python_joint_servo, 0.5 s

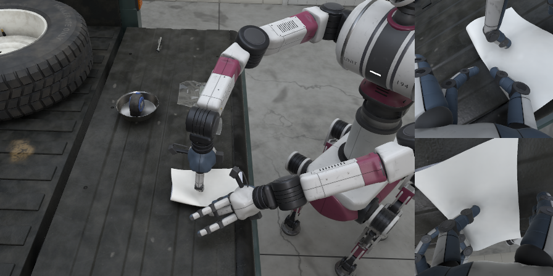R joints 111 14 69 43 107 78 -11, 761 -185 17, 0 0 -100, -80 -60 0, 93, tips 0 -16 144, 23 94 135, 0 94 136, -23 94 135. L joints 107 4 58 49 -19 -22 8, 799 -97 23, 37 -71 -60, -92 -24 -29, 20, tips 0 21 146, 23 -100 131, 0 -17 146, -23 -103 129. Torso joints 120. Camera 1270 353 882, -51 -53 -68, -73 69 2
right.servo_j([1.932, 0.247, 1.198, 0.745, 1.875, 1.365, -0.186])
right.gripper.move(0.093)
right.move_thumb(0.000, -0.016, 0.144)
right.move_index(0.023, 0.094, 0.135)
right.move_middle(0.000, 0.094, 0.136)
right.move_ring(-0.023, 0.094, 0.135)
left.servo_j([1.872, 0.071, 1.019, 0.863, -0.330, -0.390, 0.142])
left.gripper.move(0.020)
left.move_thumb(0.000, 0.021, 0.146)
left.move_index(0.023, -0.100, 0.131)
left.move_middle(0.000, -0.017, 0.146)
left.move_ring(-0.023, -0.103, 0.129)
torso.move(0.120)

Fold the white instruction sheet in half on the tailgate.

right.servo_j([1.930, 0.245, 1.195, 0.736, 1.873, 1.370, -0.188])
right.gripper.move(0.074)
right.move_thumb(0.000, -0.006, 0.140)
left.servo_j([1.877, 0.073, 1.014, 0.863, -0.334, -0.393, 0.142])
left.gripper.move(0.015)
left.move_thumb(0.000, 0.016, 0.144)
left.move_index(0.023, -0.103, 0.128)
left.move_ring(-0.023, -0.102, 0.129)
torso.move(0.119)
